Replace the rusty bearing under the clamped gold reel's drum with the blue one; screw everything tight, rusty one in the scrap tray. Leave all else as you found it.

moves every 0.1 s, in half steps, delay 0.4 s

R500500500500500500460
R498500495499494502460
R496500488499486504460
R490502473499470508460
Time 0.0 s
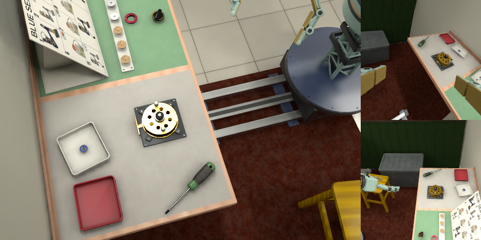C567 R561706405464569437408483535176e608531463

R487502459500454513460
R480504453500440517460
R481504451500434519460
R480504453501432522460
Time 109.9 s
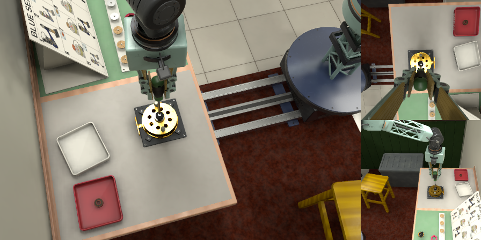C567 R491708360500600500402500482029e582575418

R500500500500416500500
R500500500500416500500
R498500499500418500500
R498500499500416500500
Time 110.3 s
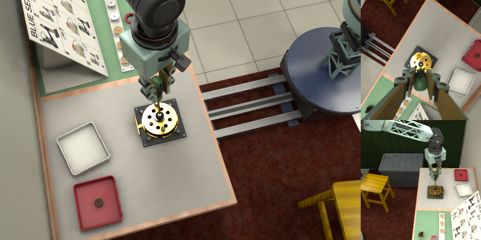C567 R490708360500600500430500429029e582575418

R500500500500416500500
R500500500500416500500
R500500500500418500500
R500500500500416500500
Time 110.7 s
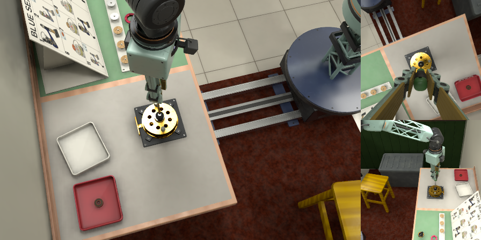C567 R490708360500600500484500401029e581576418

R501500498500416500500
R501500498499418502500
R500500500499416502500
R502498501500416500500
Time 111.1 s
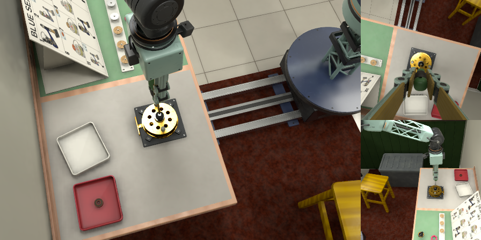C567 R490708360500600500544500410029e581576418

R500500500500416500500
R500500500502416501500
R500500500500418500500
R501500498500418500500
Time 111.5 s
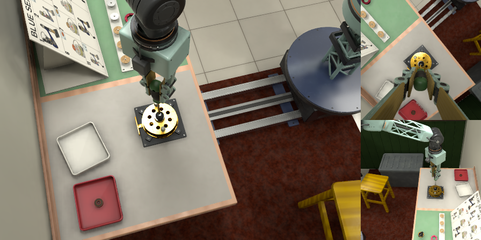C567 R490708360500600500588500452029e582576418

R500500500500416500500
R502500501500416500500
R502500501500416500500
R500500500500416500500
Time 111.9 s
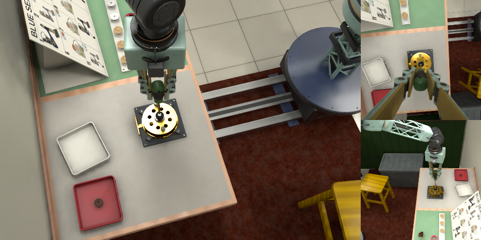C567 R490708359500600500599500511029e582576418

R500500500500424500500
R500506500500454500500
R500510500500492500500
R500508500500536500500
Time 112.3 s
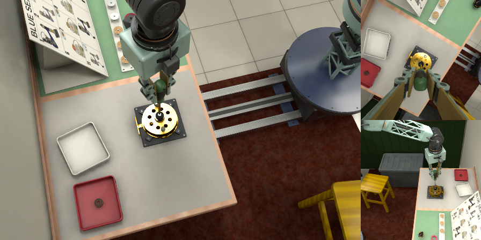C567 R491708359500600500574500567029e582576417

R499506502500568500500
R500506500500582500500
R500506500500586500500
R500506500502586501500
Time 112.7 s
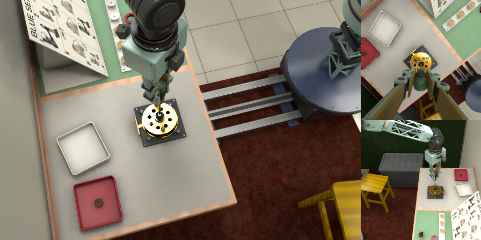C567 R491709359500600500557500582029e581576417

R500506500502586501500
R497506501500586500500
R497506501500586500500
R499506502500586500500
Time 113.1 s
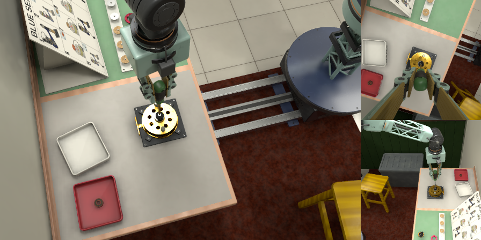C567 R491709359500600500593500537029e581576418

R500506500502586501500
R499506502502586501500
R499506502500586500500
R499506502500586500500
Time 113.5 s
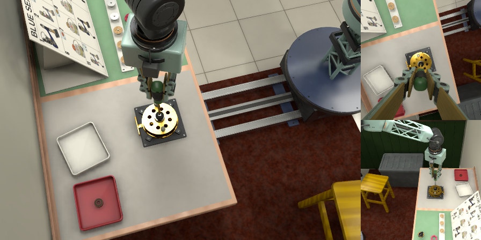C567 R490709359500600500597500477029e581576417

R499506502500584500500
R500506500503584499500
R499506502502586501500
R499506502500586500500
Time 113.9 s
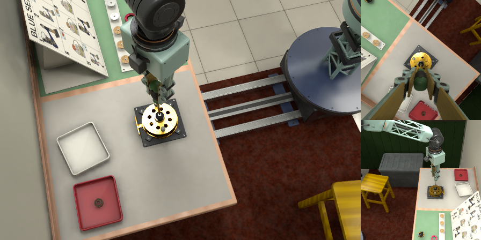C567 R490709359500600499566500425029e581576417

R499506502500586500500
R499506502500586500500
R500506500502586501500
R500506500502586501500
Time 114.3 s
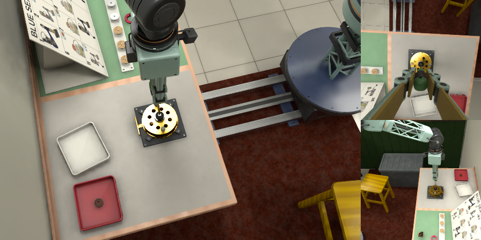C567 R490709359500600500510500401029e581576417

R500506500500586500500
R500506500500586500500
R501506503500586500500
R500506500500586500500
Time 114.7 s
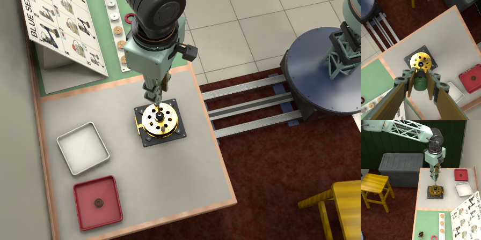C567 R490709360500600500451500413029e581576418

R500506500500584500500
R500506500500586500500
R500506500500586500500
R502506501499586502500
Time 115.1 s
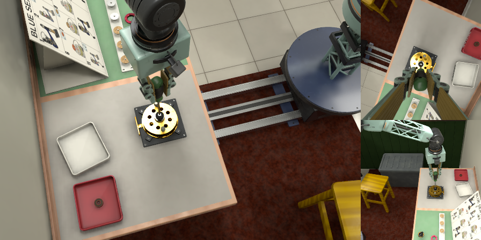C567 R490709360500600500410500457029e581576417

R500506500500586500500
R500506500500586500500
R498506499500576500500
R500506500499546502500
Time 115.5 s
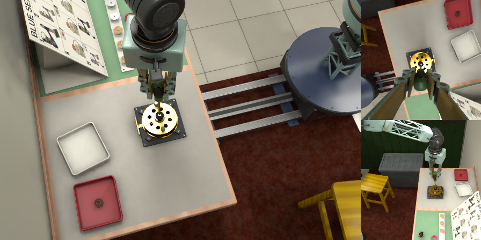C567 R491709360500600500401500517029e581576417

hold
hold
R500500500
R500494500500496500500
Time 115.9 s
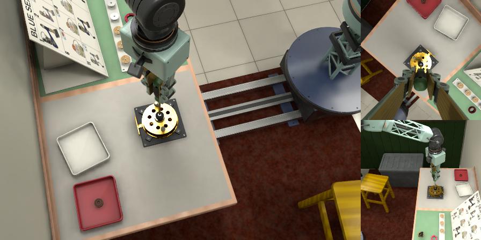C567 R491709360500600500425500567029e581576417

R500494500500468500500
R498496499500436500500
R498500499500418500500
R499500502500416500500
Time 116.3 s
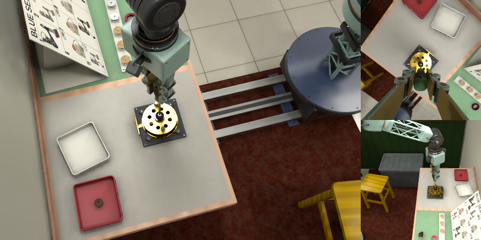C567 R491709360500600500427500568029e582576418

R499500502500416500500
R500500500500416500500
R500500500500418500500
R500500500500418500500
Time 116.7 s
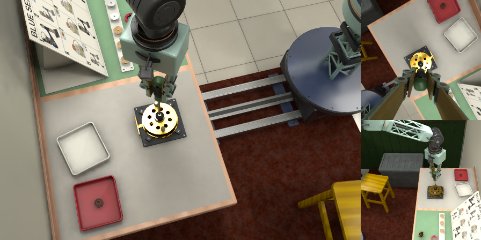C567 R491708360500600500404500528029e582576418

R500500500500418500500
R498500499500416500500
R498500499500416500500
R500500500500416500500
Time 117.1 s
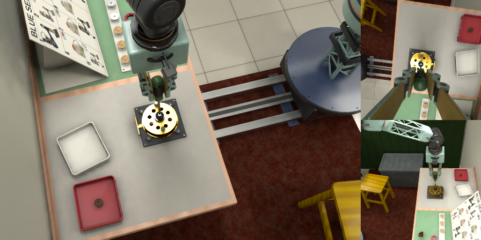C567 R491708360500600500405500468029e582575418

R500500500500416500500
R500498500500416500500
R500500500500418500500
R500500500500418500500
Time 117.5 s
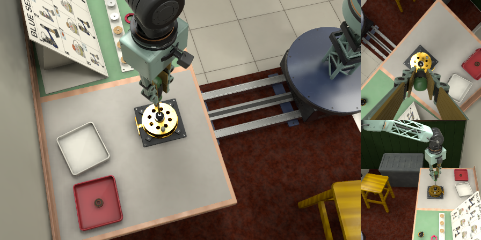C567 R490708360500600500441500419029e581576418

R500500500500416500500
R501500498500416500500
R501500498500416500500
R500500500500416500500
